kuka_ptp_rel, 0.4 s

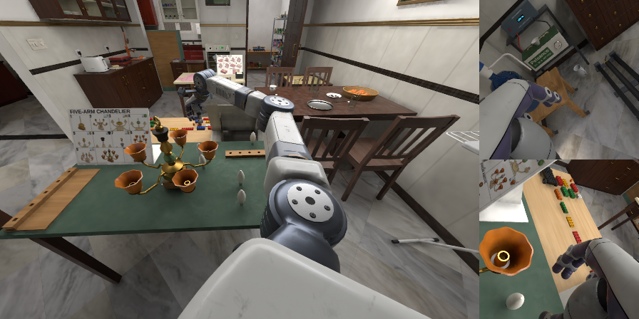R joints 94 70 -84 60 82 -63 7, 617 -625 1020, -1 1 -100, 96 -28 -1, 51, tips 15 14 124, 24 80 125, 7 80 125, -10 40 66, -21 39 60. L joints 130 98 -106 112 65 -83 42, 448 551 1077, 8 4 -100, -86 -50 -9, 96, tips 15 10 124, 24 -101 126, 6 -104 125, -10 -40 66, -22 -39 59. Torso joints 652. Base. Head -63 40. Camera 88 -76 1374, 35 -68 -64, -89 -46 0

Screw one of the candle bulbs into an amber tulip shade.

R: PTP_REL {A1 -8.92, A2 -1.32, A3 -3.49, A4 -3.38, A5 7.18, A6 12.49, A7 -6.17}
L: PTP_REL {A1 0.08, A2 0.12, A3 0.12, A4 0.06, A5 0.05, A6 -0.12, A7 -0.11}
